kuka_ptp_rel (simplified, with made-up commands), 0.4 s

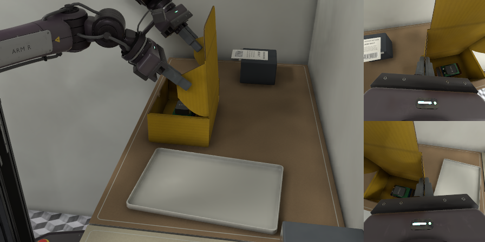R joints -20 18 -43 119 46 -41 -5, 420 -100 172, 76 1 -65, 4 -100 3, 2. L joints 18 59 -60 114 -5 -29 56, 479 133 171, 65 -38 -65, -52 -85 -2, 2. Torso joints 945. Base. Camera 336 -977 593, 7 86 -51, 100 -9 -1

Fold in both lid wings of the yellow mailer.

R: PTP_REL {A1 0.67, A2 -10.96, A3 -6.53, A4 -9.78, A5 17.20, A6 15.82, A7 -2.31}
R: GRIP(3.5)
L: PTP_REL {A1 -6.09, A2 -6.52, A3 -7.28, A4 0.13, A5 29.60, A6 -6.42, A7 -11.68}
L: GRIP(3.5)
